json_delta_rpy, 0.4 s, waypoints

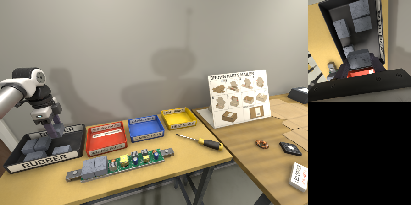R 754 287 960, 0 -1 -100, 100 9 0, 57. Base. Camera 258 -19 1339, 84 -18 -51, -21 -98 0

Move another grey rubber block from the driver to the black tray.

{"arm": {"position": {"x": 28.1, "y": 43.4, "z": -45.7}, "rotation": {"roll": 0.6, "pitch": -0.1, "yaw": 0.5}, "grip": 0.43}}
